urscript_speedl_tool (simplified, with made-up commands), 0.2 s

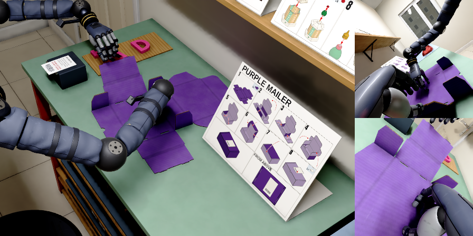R -102 1165 1312, 1 100 0, -35 0 94, 27, tips 15 17 124, 16 74 124, 6 44 73, -10 40 65, -21 40 58. L -271 1036 1498, 32 83 -46, -47 56 68, 25, tips 15 -26 125, 22 -66 125, 4 -66 125, -13 -67 122, -27 -69 109. Base. Camera 1182, 0 67 75, 100 1 0

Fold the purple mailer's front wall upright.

right: speedl(in_tool([0.000, 0.000, 0.000, 0.00, 0.00, 0.00]), a=5)
right: rq_move(155)
right: set_thumb([0.000, 0.000, 0.000])
right: set_index([0.000, 0.000, 0.000])
right: set_middle([0.000, 0.000, 0.000])
right: set_ring([0.000, 0.000, 0.000])
right: set_little([0.000, 0.000, 0.000])
left: speedl(in_tool([0.195, -0.067, 0.040, -0.65, -0.18, -0.08]), a=5)
left: rq_move(191)
left: set_thumb([0.000, 0.000, 0.000])
left: set_index([0.000, 0.000, 0.000])
left: set_middle([0.000, 0.000, 0.000])
left: set_ring([0.000, 0.000, 0.000])
left: set_little([0.000, 0.000, 0.000])
set_base([0.000, 0.000, 0.00])
